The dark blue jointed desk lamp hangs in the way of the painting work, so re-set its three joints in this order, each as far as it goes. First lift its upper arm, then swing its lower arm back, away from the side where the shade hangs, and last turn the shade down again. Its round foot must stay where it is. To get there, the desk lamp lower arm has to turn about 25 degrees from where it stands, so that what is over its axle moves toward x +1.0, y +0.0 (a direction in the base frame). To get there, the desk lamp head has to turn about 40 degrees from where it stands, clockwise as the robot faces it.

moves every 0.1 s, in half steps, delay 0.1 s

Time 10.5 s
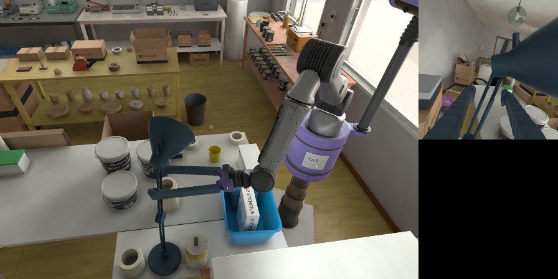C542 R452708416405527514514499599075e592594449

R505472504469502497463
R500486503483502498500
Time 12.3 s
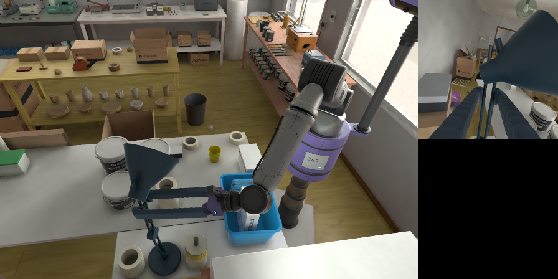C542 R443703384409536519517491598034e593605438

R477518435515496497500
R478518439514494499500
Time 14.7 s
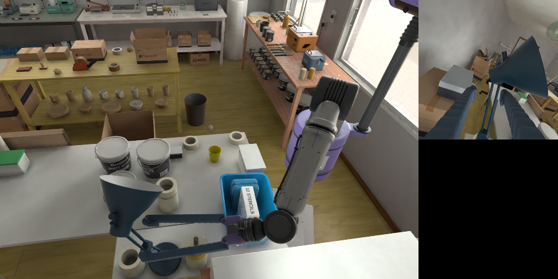C542 R456700352407535507495468595075e601614426

R542456476496464489500
R538446477492460488500
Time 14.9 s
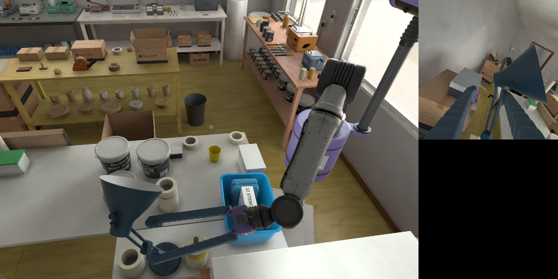C542 R461696349407537494482469593075e605603432

R535436477490458487486
R526430482487458484500
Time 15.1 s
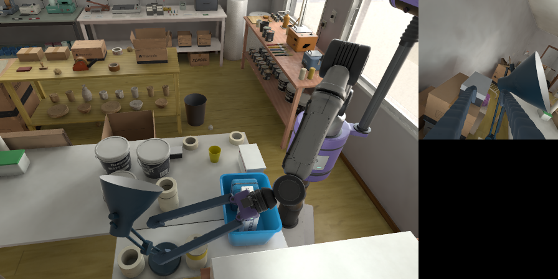C542 R465690346411539479466472590075e607591441

R517428486487458484465
R509428489489460482500
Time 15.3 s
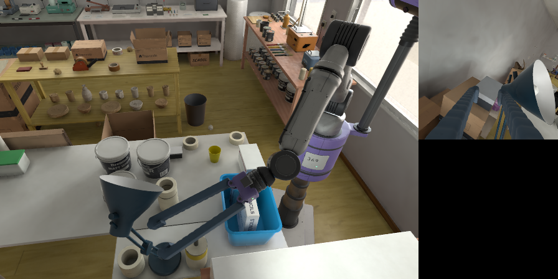C542 R468682344417542464452478585055e608581452

R502426494490464484472
R493422499495468485500
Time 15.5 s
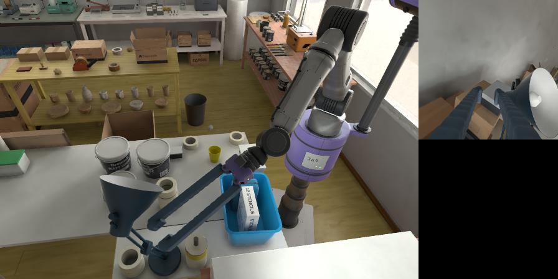C542 R469675342425545451439484578033e607574463

R485420503500468484477
R475414502503470487500
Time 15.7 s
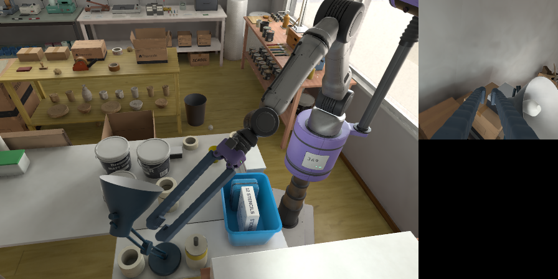C542 R468667342434548443430488571012e606570471

R465416507506472490500
R461420509509476492500
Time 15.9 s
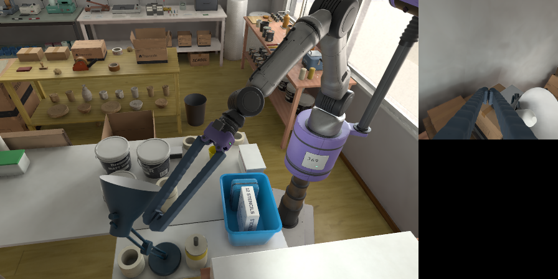C542 R465659344442552437423490563000e603568477

R460432510514480496500
R458444512517486499500
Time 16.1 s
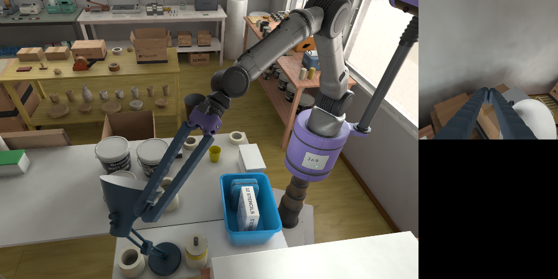C542 R461651345449557435417490555000e598569480

R459452514517492502500
R456460518517496504500
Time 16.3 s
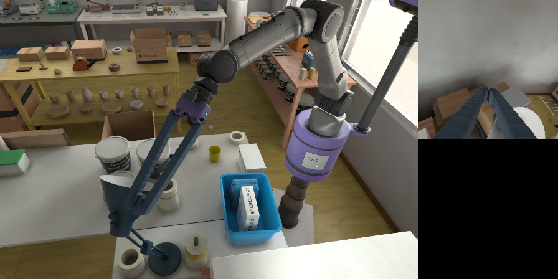C542 R456646346453562437415486551000e593573479

R453464521516500506500
R451470521516504506500
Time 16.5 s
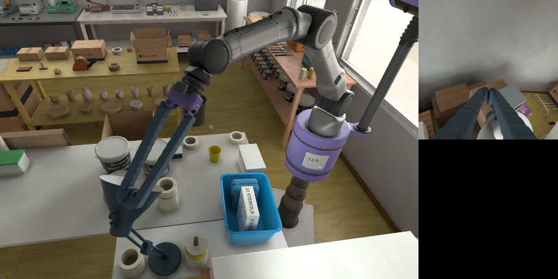C542 R451642349453566441414482548000e588577476

R449476519515506507500
R452482516513506506500
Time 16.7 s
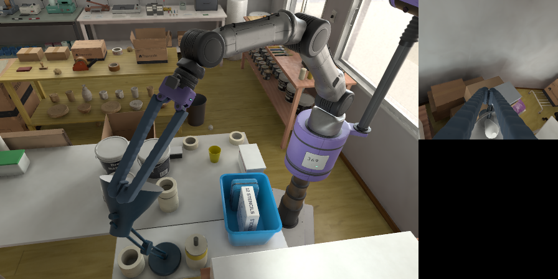C542 R446639351451569447415477548000e584583473

R457486516510508506500
R464490514506508505500
